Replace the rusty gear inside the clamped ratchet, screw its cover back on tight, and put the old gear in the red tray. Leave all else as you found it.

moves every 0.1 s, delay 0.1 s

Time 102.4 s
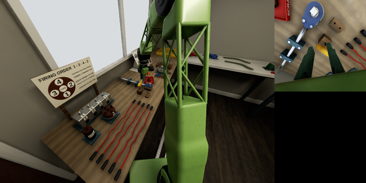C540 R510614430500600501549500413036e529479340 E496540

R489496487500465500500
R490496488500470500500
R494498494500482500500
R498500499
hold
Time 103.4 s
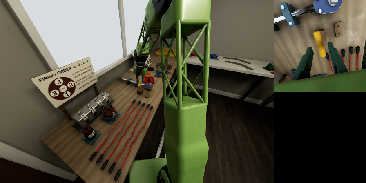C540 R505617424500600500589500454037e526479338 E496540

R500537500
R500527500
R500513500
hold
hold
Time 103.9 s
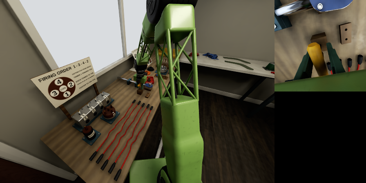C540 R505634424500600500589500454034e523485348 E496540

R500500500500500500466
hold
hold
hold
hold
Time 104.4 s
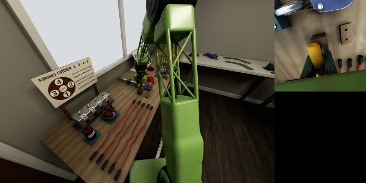C540 R505633424500600500589500454017e523485349 E496540

hold
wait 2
R500488500
R500475500
R500465499
R501462502500498500500
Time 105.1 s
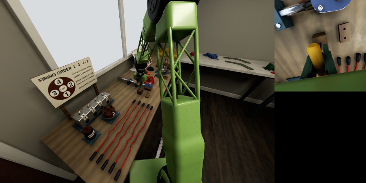C540 R505628424500600500589500454017e524482345 E496540

R507461508500491500500
R515467516500482500500
R522488524499473500500
R525508529500468500500
R524516528500470500500
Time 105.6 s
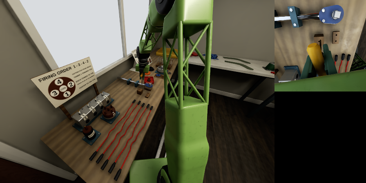C540 R511611431500600500598500478017e529479340 E496540

R520513521500475500500
R512508513501485500500
R505504505501494500500
hold
hold
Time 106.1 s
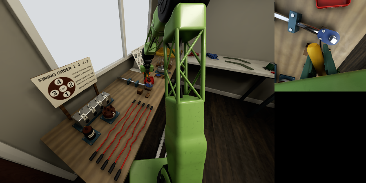C540 R520617440500600500599500516017e533484349 E496540

R499505500500502500500
R499509500500504500500
R500510500
R500507500
R500504500
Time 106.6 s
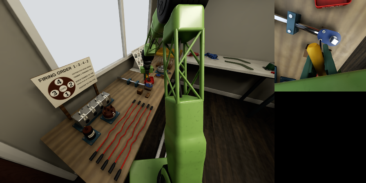C540 R520620440500600500599500513017e532485351 E496540

hold
R500501500
hold
R500501500500503500500
R500501500500514500500
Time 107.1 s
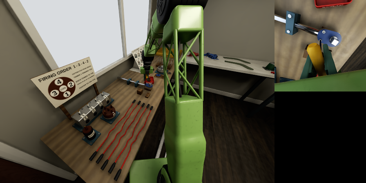C540 R520621440500600500599500512017e532485351 E496540

R500501500500525500500
R500501500500531500500
R500501500500532500500
R500501500499532500500
R500501500500532500500
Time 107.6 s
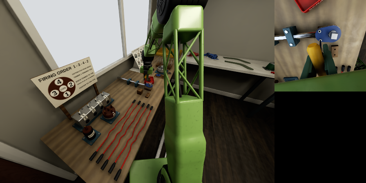C540 R520621440500600500593500463017e532485351 E496540

R500501500500533500500
R500501500500533500500
R500501500500533500500
R500501500500533500500
R500501501500533500500
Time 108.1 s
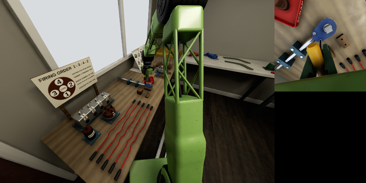C540 R520621440500600500556500417017e532485351 E496540

R500501500500534500500
R500501500500534500500
R500501500499534500500
R500501500500534500500
R500501501500533500500
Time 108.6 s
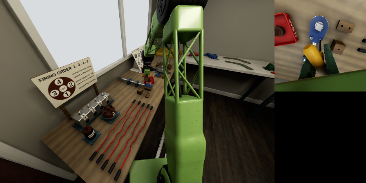C540 R520621440500600500500500400021e532485351 E496540

R500501500500525500500
R500501500500517500500
R500501500500514500500
R500501501500514500500
R500501500500514500500
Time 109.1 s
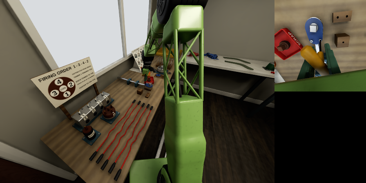C540 R520621440500600500466500406024e532485351 E496540

R500501500500514500500
R500501500500514500500
R500501500500514500500
R501501500500514500500
R501501500500514500500
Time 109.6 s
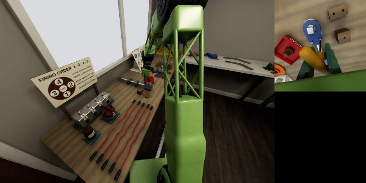C540 R520621440500600500447500415026e532485351 E496540

R500501500500514500500
R500500500500498500500
hold
hold
R500500500500503500500
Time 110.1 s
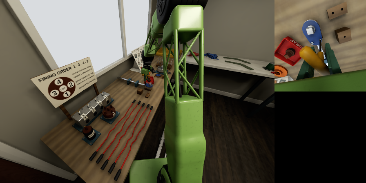C540 R520621440500600500445500416026e532485351 E496540

hold
R500500500500501500500
R500500500500490500500
R500500500500478500500
R500500500500473500500
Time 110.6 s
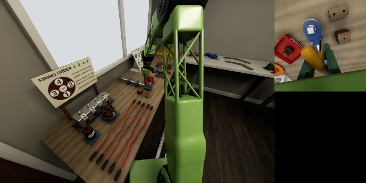C540 R520621440500600500456500410023e532485351 E496540

R500498500500474500500
R501489501500481500500
R501481501500486500500
R501486502500479500500
R501494505500467500500
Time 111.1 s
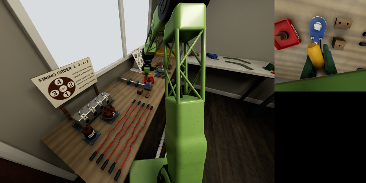C540 R520616441500600500497500400017e533484349 E496540

R502498506500462500500
R503500504500462500500
R503501504500461500500
R502501505500461500500
R502502505500461500500
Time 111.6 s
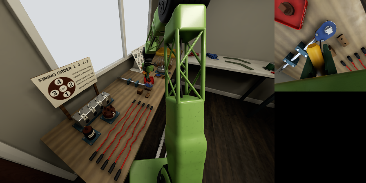C540 R521616443500600500564500423017e533484350 E496540

R502502505500461500500
R502502505500461500500
R502502505500461499500
R503502505500463499500
R503501504500465500500
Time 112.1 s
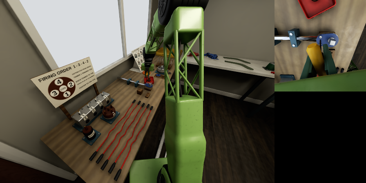C540 R523617446500600500599500487017e534486353 E496540

R502501503500474500500
R500500501500488500500
hold
hold
R500500500500500500500
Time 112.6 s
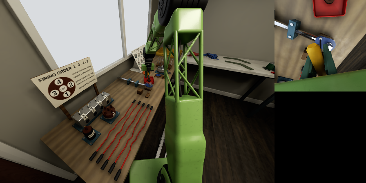C540 R523617447500600500598500518017e534486354 E496540

R501502500
R501506500
R500508500
R500507500
R500506500
R500505500
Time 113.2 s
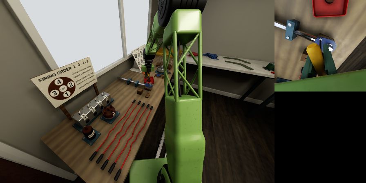C540 R523620447500600500598500518017e534487355 E496540

R500504500
hold
hold
R500501500500513500500
R500501501500526500500
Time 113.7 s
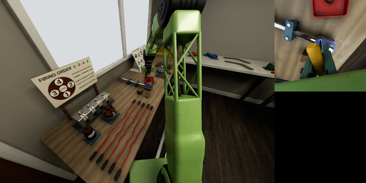C540 R523621447500600500599500515017e534488356 E496540

R500501501500530500500
R500501500500530500500
R500501500500530500500
R500501500500530500500
R500501500500531500500
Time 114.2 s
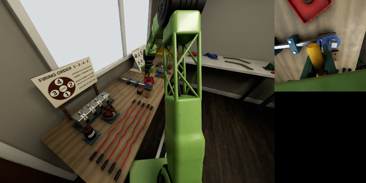C540 R523621447500600500592500460017e534488356 E496540

R500501500500531500500
R500501500500531500500
R500501500500531500500
R500501500499532500500
R500501500500532500500
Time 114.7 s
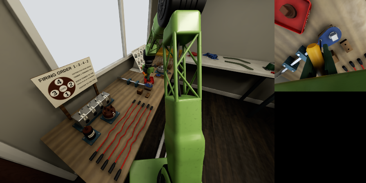C540 R523621447500600500556500417017e534488356 E496540

R500501501500532500500
R501501500500531500500
R501501500500524500500
R500501500500516500500
R500501500500513500500
